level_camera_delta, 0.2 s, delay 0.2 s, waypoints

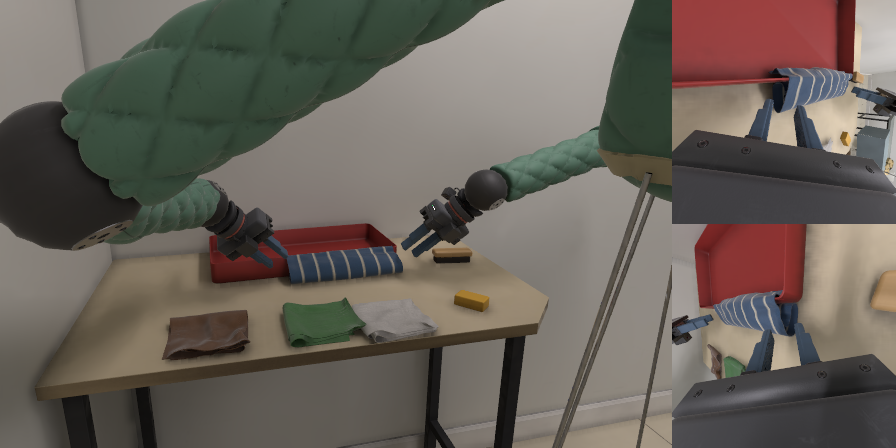R 175 355 1027, -70 69 19, 69 58 44, 30. L -132 350 952, 55 69 47, 81 -58 -11, 31. Base. Camera 417, 0 28 96, 100 0 0

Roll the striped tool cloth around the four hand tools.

R498501501497502501501 L501503501498500498503 B500500500
